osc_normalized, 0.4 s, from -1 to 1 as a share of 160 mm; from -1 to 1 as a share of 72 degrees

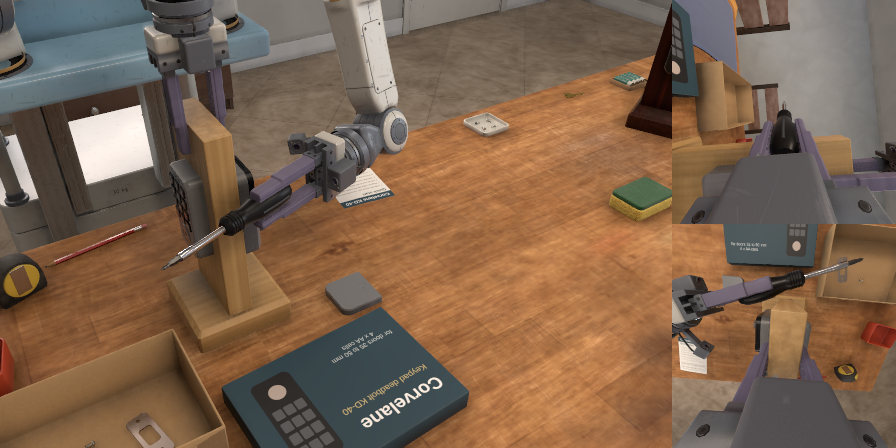R 711 8 284, 1 0 -100, 0 -100 0, 35. L 793 45 218, 34 -94 0, 0 0 100, 29. Camera 1365 -194 649, -69 41 -60, 52 86 -1

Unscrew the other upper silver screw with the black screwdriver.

[0.000, 0.001, 0.000, 0.000, 0.000, 0.000, 0.37, -0.183, 0.513, 0.003, 0.002, -0.007, 0.002, 0.53]
